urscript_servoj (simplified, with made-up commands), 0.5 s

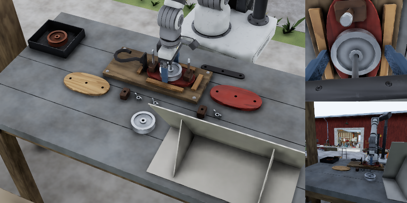R joints -5 10 128 0 42 -95, 442 30 873, 0 0 -100, 99 16 0, 94. Torso joints 387. Base. Camera 1413 615 1932, -56 -39 -73, -53 84 -4
servoj([-0.0793, 0.1730, 2.2309, -0.0021, 0.7354, -1.6549])
rq_move(36)
set_torso([0.387])
set_base([0.000, 0.000, 0.0000])

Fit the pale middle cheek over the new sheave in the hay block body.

servoj([-0.0794, 0.0585, 2.1401, -0.0017, 0.9408, -1.6553])
